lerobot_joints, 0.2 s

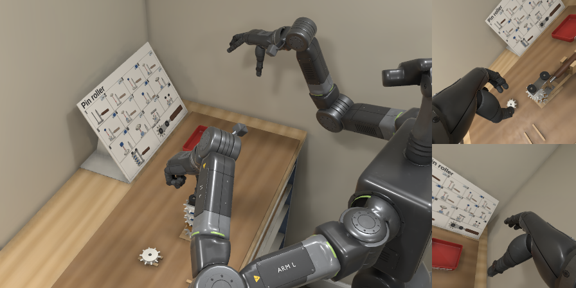R joints 67 13 -17 100 14 -102 18, 597 -182 331, 38 -1 -92, 92 0 38, 96, tips 15 -12 123, 21 106 124, 4 106 125, -13 107 122, -28 104 102. L joints 97 69 -70 123 75 -88 52, 429 280 250, 0 0 -100, -100 0 0, 40, tips 15 -19 125, 24 -74 125, 6 -74 125, -10 -40 66, -21 -39 60. Torso joints 319. Base. Camera -148 914 1100, 47 -61 -64, -78 -62 1
{"right_j1.pos": 66.9, "right_j2.pos": 12.6, "right_j3.pos": -16.8, "right_j4.pos": 100.0, "right_j5.pos": 13.9, "right_j6.pos": -101.8, "right_j7.pos": 18.5, "right_grip.pos": 100, "right_thumb_x.pos": 15.0, "right_thumb_y.pos": -12.1, "right_thumb_z.pos": 123.1, "right_index_x.pos": 21.1, "right_index_y.pos": 105.7, "right_index_z.pos": 124.2, "right_middle_x.pos": 4.0, "right_middle_y.pos": 106.3, "right_middle_z.pos": 125.3, "right_ring_x.pos": -12.5, "right_ring_y.pos": 106.7, "right_ring_z.pos": 121.6, "right_little_x.pos": -28.1, "right_little_y.pos": 104.4, "right_little_z.pos": 102.2, "left_j1.pos": 96.6, "left_j2.pos": 68.7, "left_j3.pos": -70.0, "left_j4.pos": 122.6, "left_j5.pos": 75.2, "left_j6.pos": -87.6, "left_j7.pos": 52.4, "left_grip.pos": 42, "left_thumb_x.pos": 14.7, "left_thumb_y.pos": -19.1, "left_thumb_z.pos": 124.6, "left_index_x.pos": 24.0, "left_index_y.pos": -74.1, "left_index_z.pos": 125.1, "left_middle_x.pos": 5.8, "left_middle_y.pos": -73.9, "left_middle_z.pos": 125.2, "left_ring_x.pos": -9.8, "left_ring_y.pos": -40.4, "left_ring_z.pos": 66.3, "left_little_x.pos": -21.5, "left_little_y.pos": -39.2, "left_little_z.pos": 59.9, "t1.pos": 318.7, "forward.pos": 0.0, "left.pos": 0.0, "turn_left.pos": 0.0}

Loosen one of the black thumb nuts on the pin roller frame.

{"right_j1.pos": 66.9, "right_j2.pos": 12.6, "right_j3.pos": -16.8, "right_j4.pos": 99.9, "right_j5.pos": 13.9, "right_j6.pos": -101.8, "right_j7.pos": 18.5, "right_grip.pos": 100, "right_thumb_x.pos": 14.9, "right_thumb_y.pos": -12.0, "right_thumb_z.pos": 123.1, "right_index_x.pos": 21.1, "right_index_y.pos": 105.6, "right_index_z.pos": 124.2, "right_middle_x.pos": 3.9, "right_middle_y.pos": 106.3, "right_middle_z.pos": 125.3, "right_ring_x.pos": -12.6, "right_ring_y.pos": 106.7, "right_ring_z.pos": 121.6, "right_little_x.pos": -28.2, "right_little_y.pos": 104.3, "right_little_z.pos": 102.2, "left_j1.pos": 95.9, "left_j2.pos": 68.3, "left_j3.pos": -69.7, "left_j4.pos": 121.9, "left_j5.pos": 76.3, "left_j6.pos": -85.5, "left_j7.pos": 48.6, "left_grip.pos": 42, "left_thumb_x.pos": 14.8, "left_thumb_y.pos": -18.8, "left_thumb_z.pos": 124.6, "left_index_x.pos": 24.1, "left_index_y.pos": -74.3, "left_index_z.pos": 125.1, "left_middle_x.pos": 5.8, "left_middle_y.pos": -74.1, "left_middle_z.pos": 125.3, "left_ring_x.pos": -9.8, "left_ring_y.pos": -40.4, "left_ring_z.pos": 66.4, "left_little_x.pos": -21.3, "left_little_y.pos": -39.2, "left_little_z.pos": 60.0, "t1.pos": 318.7, "forward.pos": -0.1, "left.pos": 0.0, "turn_left.pos": 0.0}
